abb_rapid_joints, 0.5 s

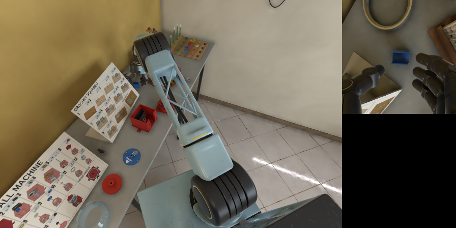R joints -4 67 -9 58 26 47 82, 986 52 77, 18 19 -97, -12 -97 -21, 56, tips 0 -41 176, 30 41 178, 0 38 178, -30 41 178. Torso joints 626. Base. Camera 8 175 919, 56 -23 -80, -38 -93 0
MoveAbsJ [-4.3,67.0,-9.2,58.4,26.4,47.0,82.4], vmax, fine, tool0;
g_MoveTo 55.8;
Set_thumb [0.0,-40.8,175.9];
Set_index [30.3,40.9,178.3];
Set_middle [0.0,38.3,178.2];
Set_ring [-30.3,40.7,178.5];
Set_torso [625.8];
Set_base [0.0,0.0,0.0];

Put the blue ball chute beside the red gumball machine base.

MoveAbsJ [-4.3,70.4,-8.8,56.4,26.8,45.5,82.2], vmax, fine, tool0;
g_MoveTo 56.1;
Set_thumb [0.0,-41.0,175.5];
Set_index [30.3,41.2,178.5];
Set_middle [0.0,38.0,178.3];
Set_ring [-30.3,40.3,178.4];
